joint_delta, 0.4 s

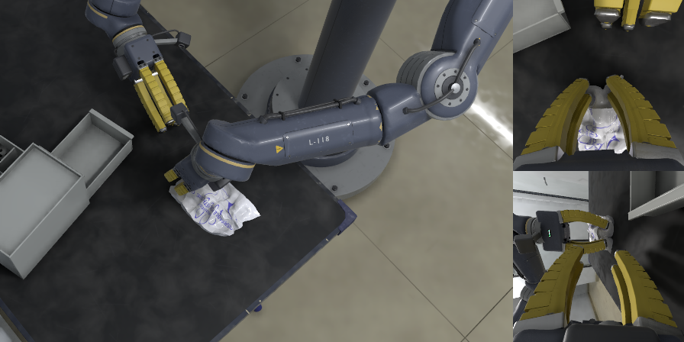R joints 37 21 -47 72 116 -52 32, 667 13 70, 24 91 -34, -9 -33 -94, 51. L joints 56 16 -58 56 99 -92 142, 705 89 24, -3 -37 -93, -100 7 0, 27. Camera 1103 449 1115, -40 -22 -89, -68 73 12

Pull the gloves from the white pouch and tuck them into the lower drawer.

R500500500500500500500499 L500500500500500500500473
